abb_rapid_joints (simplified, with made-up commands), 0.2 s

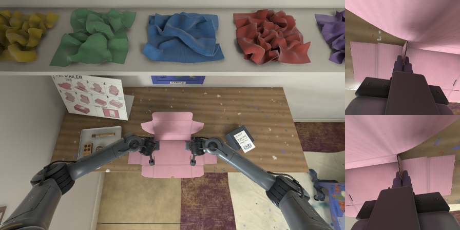R joints 17 29 -59 92 -41 -61 97, 367 -115 48, 22 2 -98, 4 -100 -1, 7. L joints 26 32 -72 91 -43 -56 110, 368 117 48, 23 -2 -97, -4 -100 1, 7. Torso joints 730. Base. Camera 216 0 937, 36 0 -93, 0 -100 0
T_ROB_R: MoveAbsJ [16.5,29.3,-58.8,91.8,-40.5,-60.7,96.8], v10, fine, tool0;
T_ROB_R: g_MoveTo 6.9;
T_ROB_L: MoveAbsJ [26.3,31.6,-71.7,91.4,-43.2,-55.9,109.6], v10, fine, tool0;
T_ROB_L: g_MoveTo 7.0;
Set_torso [729.5];
Set_base [0.0,0.0,0.0];

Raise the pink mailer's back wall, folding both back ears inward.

T_ROB_R: MoveAbsJ [19.0,31.2,-54.8,88.6,-51.7,-47.6,90.8], v80, fine, tool0;
T_ROB_R: g_MoveTo 6.1;
T_ROB_L: MoveAbsJ [29.3,34.2,-69.9,88.9,-49.9,-41.9,100.6], v80, fine, tool0;
T_ROB_L: g_MoveTo 6.8;
Set_base [0.1,0.0,0.0];
